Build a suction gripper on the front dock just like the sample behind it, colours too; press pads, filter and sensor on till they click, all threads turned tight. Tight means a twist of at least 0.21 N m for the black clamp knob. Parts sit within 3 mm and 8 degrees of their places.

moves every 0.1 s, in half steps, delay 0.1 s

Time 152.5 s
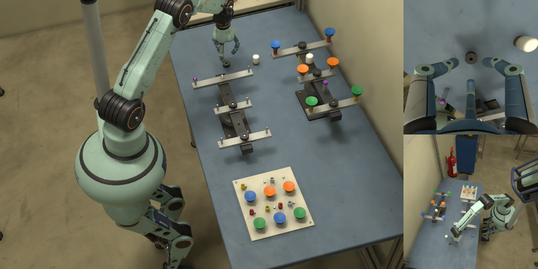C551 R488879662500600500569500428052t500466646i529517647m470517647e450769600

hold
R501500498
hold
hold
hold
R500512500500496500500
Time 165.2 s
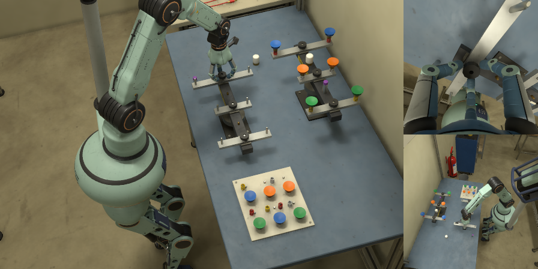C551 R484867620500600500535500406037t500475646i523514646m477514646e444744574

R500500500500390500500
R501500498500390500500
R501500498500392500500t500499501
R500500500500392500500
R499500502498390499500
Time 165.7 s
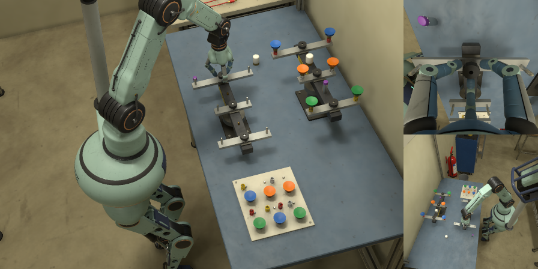C551 R484867620500600501598500481039t500473646i524514646m476514647e444744574

R500500500498392499500
R500500500499392502500
R500500500499390502500
R500500500500390500500
R500500500500390500500
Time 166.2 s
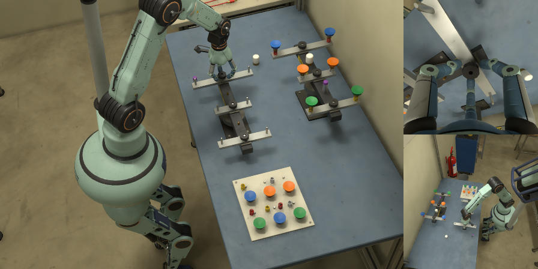C551 R484867620500600500567500574040t500472647i524514646m476514647e444744574

R500500500500390500500
R500500500500390500500
R500500500500392500500
R500500500500392500500
R500500500498392499500
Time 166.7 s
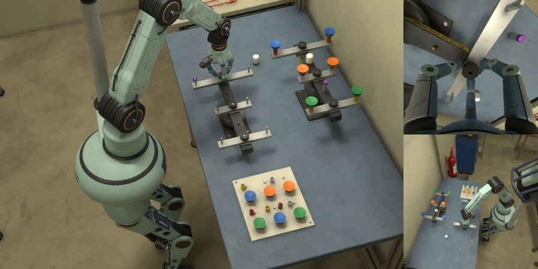C551 R484867620500600500470499595040t500472647i524514646m476514647e444744574

R500500500498392499500
R500500500500392500500
R500500500500392500500
R500500500500392500500
R500500500500390500500
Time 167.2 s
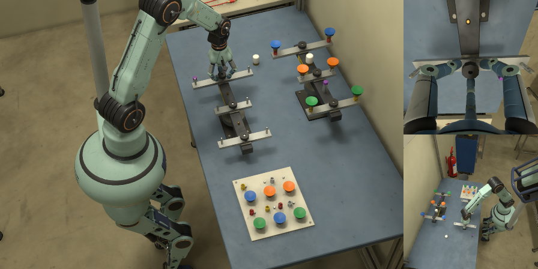C551 R484867620500600500403500524039t500472647i524514646m476514647e444744574

R500502500500390500500
R500500500500398500500
R500500500500438500500
R500500500500478500500
hold
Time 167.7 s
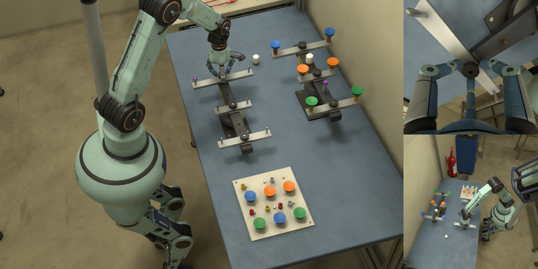C551 R484867620500600500420500440039t500472647i524514646m476514647e444744574

hold
Rt500506500i497497500m504497500
hold
Rt500506500i497498500m504498500
Rt500501499i496498500m504498500
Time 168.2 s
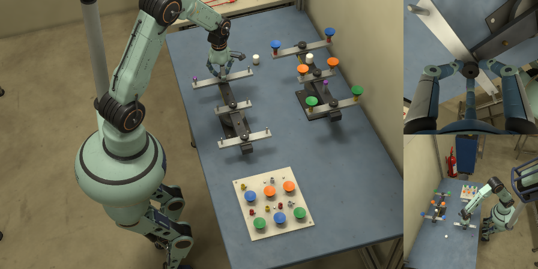C551 R484867620500600500421500439032t500477647i522512646m479512647e444744574

Rt500500499i496498500m504498500
Rm501500500
Rt500510497i492495496m509495496
Rt500518493i482490490m519489489
R500500500500508500500t500518492i481490489m520488488
R500500500500544500500t500516493i483490491m518489490
R500500500500582500500m517488490
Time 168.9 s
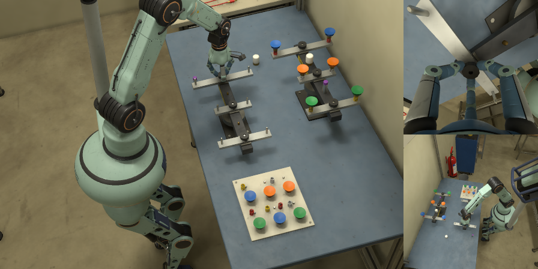C551 R484868620500600500419500441026t500479646i519510646m482511646e444744574

R500498500500600500500t500516493i482490490m518487489
R500498500500602500500t500518491i479489488m521485487
R498500499500604500500t500520490i477487486m523484485
R498500499500604500500t500521490i476487485m524483484
R500498500500604500500
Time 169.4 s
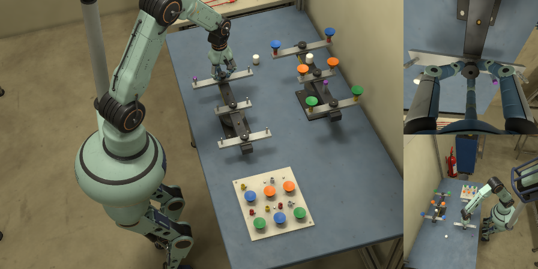C551 R484868620500600500403500524026t500479646i518510646m482511646e444744574

R500498500500602500500
R500498500500604500500
R500498500500604500500
R500498500500604500500
R498498499500606500500
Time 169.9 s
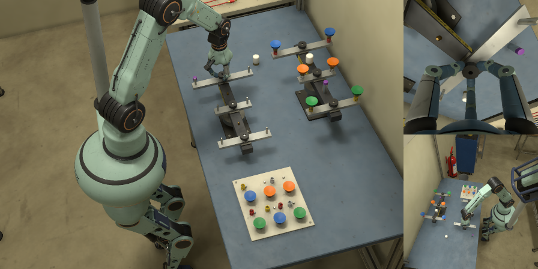C551 R484868620500600500465500594026t500479646i518510646m482511646e444744574

R498498499502606501500
R500498500502604501500
R500498500500604500500
R500498500500604500500
R498498499500602500500
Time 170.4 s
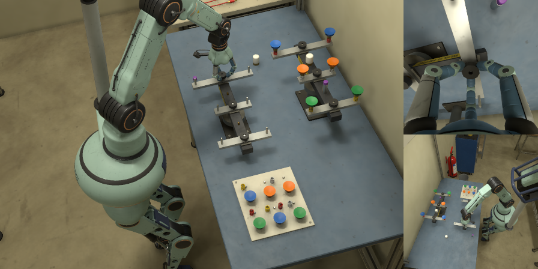C551 R484868620500600500559500581026t500479646i518511646m482511646e444744574

R498498499500604500500
R500500500500602500500
R500498500501602498500
R498498499501604498500
R500500500500604500500i477486485m524482483
